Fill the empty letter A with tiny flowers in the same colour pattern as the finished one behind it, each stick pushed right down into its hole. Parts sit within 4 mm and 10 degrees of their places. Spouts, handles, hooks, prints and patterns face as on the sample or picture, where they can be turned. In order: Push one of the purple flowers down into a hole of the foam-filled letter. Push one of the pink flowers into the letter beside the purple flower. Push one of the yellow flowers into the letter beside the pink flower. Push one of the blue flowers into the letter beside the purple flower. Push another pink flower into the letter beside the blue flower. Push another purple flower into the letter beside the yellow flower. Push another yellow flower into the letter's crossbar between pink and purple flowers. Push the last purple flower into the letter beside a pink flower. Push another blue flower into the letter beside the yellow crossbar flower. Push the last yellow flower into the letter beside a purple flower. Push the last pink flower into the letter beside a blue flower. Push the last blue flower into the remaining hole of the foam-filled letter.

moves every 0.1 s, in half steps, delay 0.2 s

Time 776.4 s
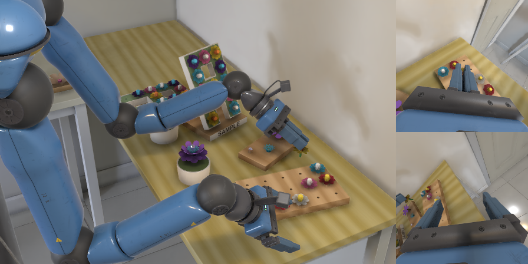C533 R544699458570565530504538408094e431695441 L559694531574557465457500410008e440688549

L413484561500492500500
L413484561502492501500
L414484559501492503500
L414484559499492502500
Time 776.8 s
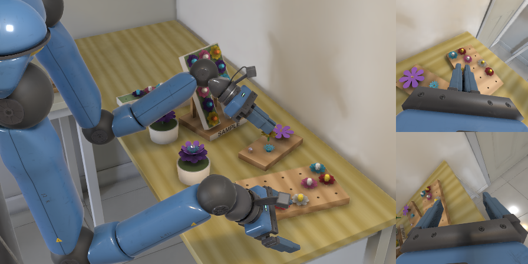C533 R544699458570565530504538408094e431695441 L539690545576557470463500407008e424693551

L414484562500492500500
L414484562500492500500
L415486565499490502500
L417488566499490502500
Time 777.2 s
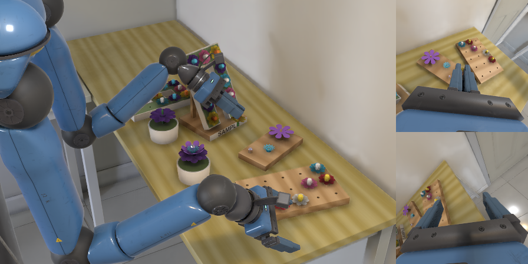C533 R544699458570565530504538408094e431695441 L520686558578558475470500405008e411696550

L418488567500488500500
L417488569502488501500
L418490572502488501500
L421492574500486500500
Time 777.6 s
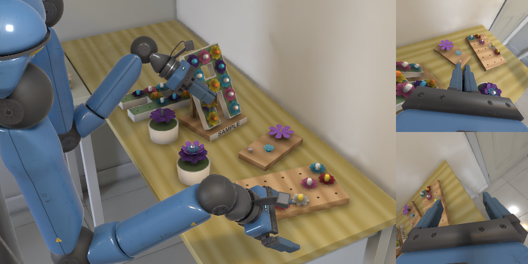C533 R544699458570565530504538408094e431695441 L501683573579558482478499402008e401696546

L422496576500484500500
L423498579499484502500
L424500580500482500500
L426504581500482500500
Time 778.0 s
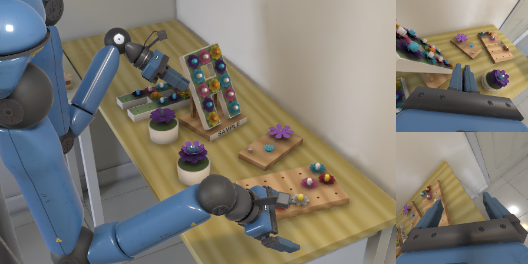C533 R544699458570565530504538408094e431695441 L483682590581558491490499401008e400696542

L426510581500482500500
L427514584502480501500
L427518584502478501500
L427524584500478500500
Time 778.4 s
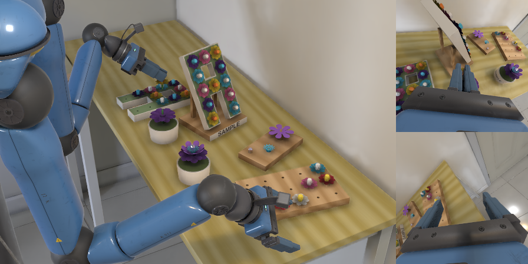C533 R544699458570565530504538408094e431695441 L466684608581558503504499400008e402696543

L429530583501478498500
L429536583501476498500
L432542580500476500500
L438544574502478501500
